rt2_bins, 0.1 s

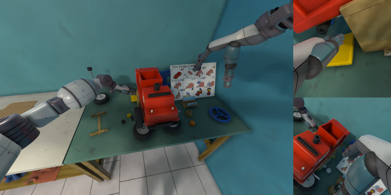R 527 -317 1224, -1 0 -100, 97 26 -1, 119, tips 21 -14 152, 30 130 154, 6 130 155. L 858 74 845, 0 0 -100, -51 86 0, 35, tips 72 -128 92, 37 -177 119, 6 -190 126. Base. Head -9 41. Camera 215 -13 1412, 74 -11 -66, -15 -99 0

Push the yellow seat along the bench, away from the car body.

0 128 128 128 128 128 128 0 128 128 128 128 128 128 128 128 128 128 126 123 128 128 128 179 128 128 128 128 128 128 128 128 128 128 128 128 128 128
